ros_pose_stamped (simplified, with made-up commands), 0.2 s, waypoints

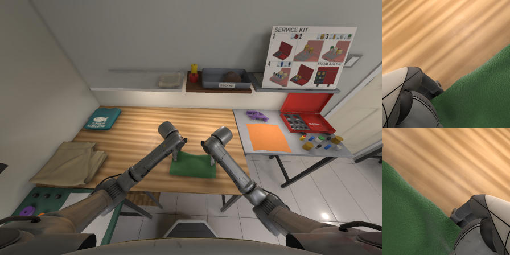R 487 -119 40, -50 5 -86, 86 -3 -50, 30, tips 15 27 134, 25 74 135, 6 74 135, -11 74 132. L 516 88 40, -50 4 -87, -86 13 50, 31, tips 15 -27 134, 25 -74 135, 6 -74 135, -11 -74 131. Base. Head 0 48. Camera 134 0 737, 67 0 -75, 0 -100 0
right_pose: {position: {x: 0.4865, y: -0.1190, z: 0.0402}, orientation: {x: -0.696, y: -0.669, z: 0.169, w: 0.199}}
right_gripper: {position: 0.0304}
right_thumb: {thumb_x: 0.0147, thumb_y: 0.0274, thumb_z: 0.1342}
right_index: {index_x: 0.0248, index_y: 0.0741, index_z: 0.1353}
right_middle: {middle_x: 0.0065, middle_y: 0.0738, middle_z: 0.1352}
right_ring: {ring_x: -0.0113, ring_y: 0.0744, ring_z: 0.1317}
left_pose: {position: {x: 0.5159, y: 0.0883, z: 0.0402}, orientation: {x: 0.634, y: -0.729, z: -0.183, w: 0.183}}
left_gripper: {position: 0.0305}
left_thumb: {thumb_x: 0.0147, thumb_y: -0.0273, thumb_z: 0.1341}
left_index: {index_x: 0.0250, index_y: -0.0740, index_z: 0.1352}
left_middle: {middle_x: 0.0064, middle_y: -0.0740, middle_z: 0.1352}
left_ring: {ring_x: -0.0114, ring_y: -0.0741, ring_z: 0.1314}
base: {forward: 0.0000, left: 0.0000, turn_left: 0.000}
head: {pan: -0.002, tilt: 0.839}

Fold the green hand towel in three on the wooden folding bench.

right_pose: {position: {x: 0.4935, y: -0.1200, z: 0.0403}, orientation: {x: -0.696, y: -0.669, z: 0.169, w: 0.198}}
right_gripper: {position: 0.0306}
right_thumb: {thumb_x: 0.0149, thumb_y: 0.0274, thumb_z: 0.1342}
right_index: {index_x: 0.0249, index_y: 0.0742, index_z: 0.1352}
right_middle: {middle_x: 0.0065, middle_y: 0.0737, middle_z: 0.1352}
right_ring: {ring_x: -0.0112, ring_y: 0.0745, ring_z: 0.1317}
left_pose: {position: {x: 0.5229, y: 0.0882, z: 0.0412}, orientation: {x: 0.634, y: -0.729, z: -0.182, w: 0.182}}
left_thumb: {thumb_x: 0.0149, thumb_y: -0.0273, thumb_z: 0.1342}
left_index: {index_x: 0.0250, index_y: -0.0739, index_z: 0.1352}
left_middle: {middle_x: 0.0064, middle_y: -0.0744, middle_z: 0.1350}
left_ring: {ring_x: -0.0113, ring_y: -0.0734, ring_z: 0.1310}
